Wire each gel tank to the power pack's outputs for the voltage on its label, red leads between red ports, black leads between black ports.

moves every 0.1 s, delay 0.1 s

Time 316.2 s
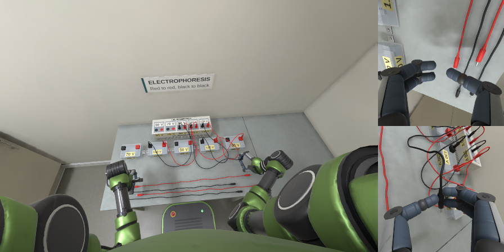C557 R579709326441556558508432573006t500488628i512511631m488511631e553656245 L419721296497595532510532406017t500518629i512483631m488483631e454654216

R495487518503515519500
R495487518503514519500
R495486518502514520500
R495485519502514520500
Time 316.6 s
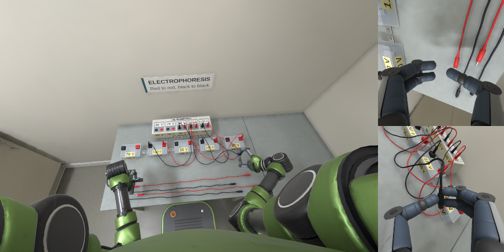C557 R577705332441541570535434567006t500488628i512511631m488511631e554656246 L419721296497595532510532406017t500518629i512483631m488483631e454654216

R495485520502514520500
R495486520502514519500
R495488521502514519500
R494490522502514520500
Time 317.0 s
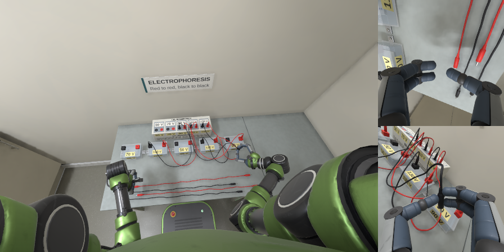C557 R575700340446526580559444558006t500488628i512511631m488511631e555656247 L419721296497595532510532406017t500518629i512483631m488483631e454654216

R494492524502514520500
R494493526502514520500
R493495528501514519500
R493496529501514519500
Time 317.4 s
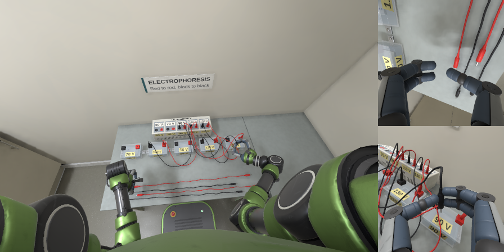C557 R574696348456513589579459545006t500488628i512511631m488511631e555656248 L419721296497595532510532406017t500518629i512483631m488483631e454654216

R492496530501515519500
R492496531501515519500i500496498
R492500531500515518500
R492507529499514517500
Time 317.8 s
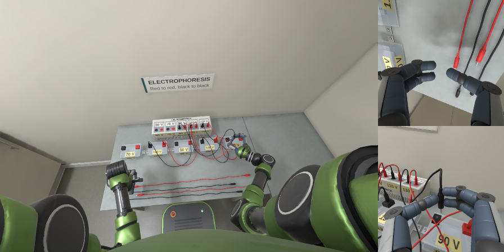C557 R572695359470503595593478530006t500488628i512511631m488511631e556656248 L419721296497595532510532406017t500518629i512483631m488483631e454654216

R495522520499510512500
R497533511
R499537502
R499532499
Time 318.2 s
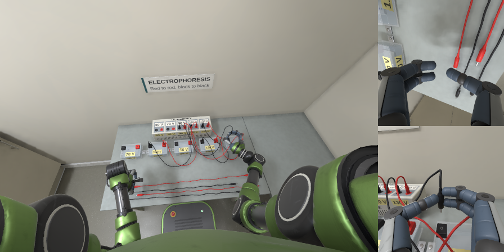C557 R570701367482500598598494518006t500488628i512510631m488511631e558656252 L419721296497595532510532406017t500518629i512483631m488483631e454654216

R499521497500500500500
hold
hold
hold
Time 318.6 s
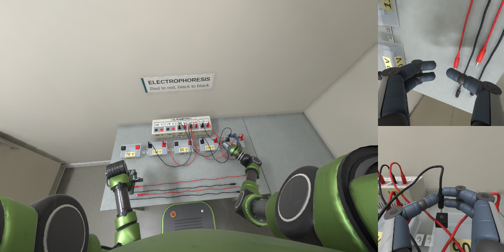C557 R570709367482500598598494518006t500488628i512510631m488511631e561656257 L419721296497595532510532406017t500518629i512483631m488483631e454654216

R500499499
hold
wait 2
R500503499502500500500
R500506499503500500500
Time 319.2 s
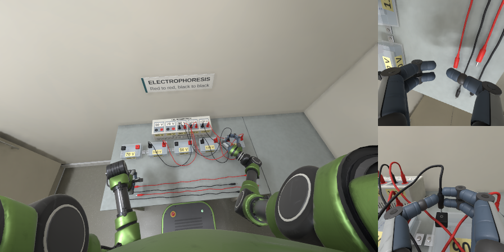C557 R570709367482500598598494518006t500488628i512510631m488511631e561656257 L419721296497595532510532406017t500518629i512483631m488483631e454654216

R500508499503500500500
R501508500503500500500
R501508500
R500507499
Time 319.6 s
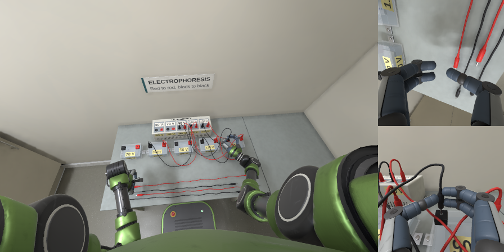C557 R570712367482497598598493518006t500488628i512510631m488511631e563655260 L419721296497595532510532406017t500518629i512483631m488483631e454654216

R500505499
hold
hold
hold
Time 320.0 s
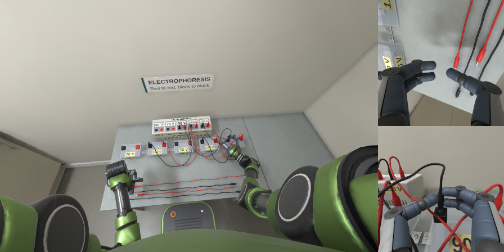C557 R570714367482496598598493518005t500488628i512510631m488511630e565654263 L419721296497595532510532406017t500518629i512483631m488483631e454654216

R500502499t500505498i500495497m500495498
R500503498t500510494i500491495m500491495
R500506498t500515490i500487492m500487492
R499507498
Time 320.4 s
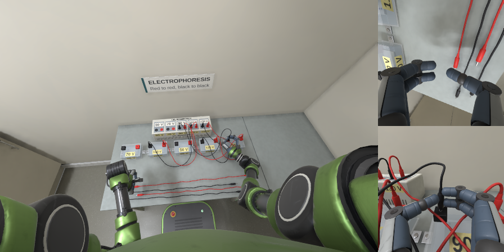C557 R570714367482496598598493518004t500489627i512510630m488510630e565654264 L419721296497595532510532406017t500518629i512483631m488483631e454654216

R500509499
R499510499
R500512499
R500511499
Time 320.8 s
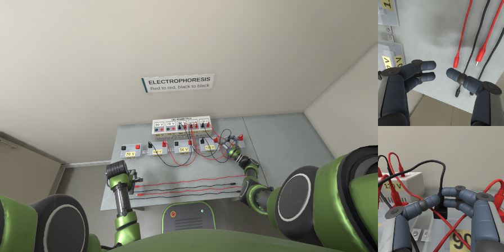C557 R570716368482496598598493518003t500490626i512510630m488510630e567654267 L419721296497595532510532406017t500518629i512483631m488483631e454654217

R500510499
R500510499
hold
hold
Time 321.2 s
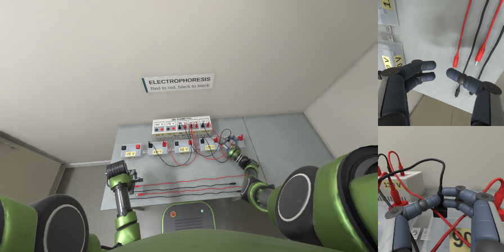C557 R571717368482495598598493518002t500490626i512510631m488509630e569653270 L420721296497595532510532406017t500518629i512483631m488483631e455654218

hold
R500505500
R500502500t500512493m500488493
Rt500508496i500491494m500492495
R500502500t500499501i500500498m500501499
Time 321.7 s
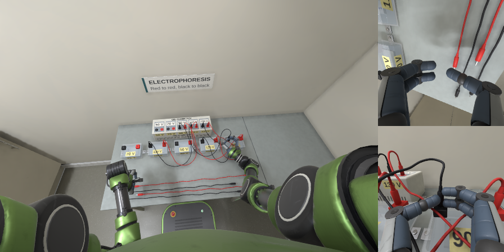C557 R571717368482496598598493518002t500490626i512510631m488509630e568653269 L419721296497595532510532406017t500518629i512483631m488483631e455654217

Rt500493504i500506500m500506501
Rt500492504i500507500m500507501
Rt500492503i500506500m500507501
Rt500494502m500506501
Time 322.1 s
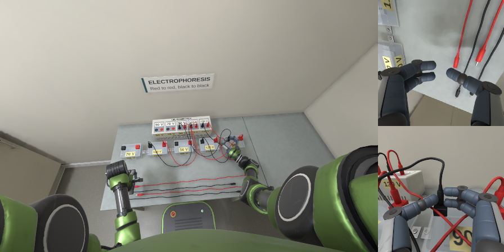C557 R570717367482497598598493518011t500485628i512514631m488513630e567653267 L419721296497595532510532406017t500518629i512483631m488483631e454654216

R499499499i500501500m500504500
L500500499
Ri500499500
Rm500499500
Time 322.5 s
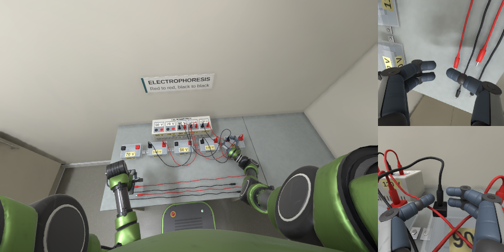C557 R570717367482496598598493518021t500480630i512517630m488519631e567653267 L419721296497595532510532406017t500518629i512483631m488483631e454654216

Rt500501500
Rt500502499
Rm500499500
Rm500498500
Rt500501500
hold
R500499498m500499500
hold
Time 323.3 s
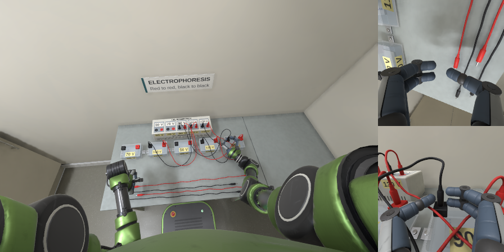C557 R570717367482496598598493518017t500482630i512516630m488517631e567653267 L419721296497595532510532406017t500518629i512483631m488483631e454654216

hold
hold
R500498495
R501496490
R502494485
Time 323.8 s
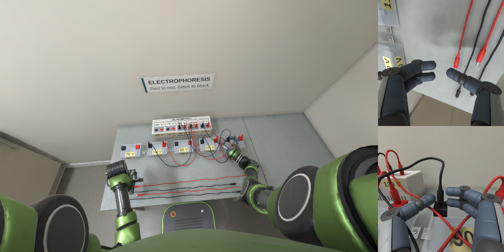C557 R570717367482497598598493518017t500482630i512516630m488517631e567653266 L419721296497595532510532406017t500518629i512483631m488483631e454654216

R503491482i500501500
R503485485
R504479490
R503474494
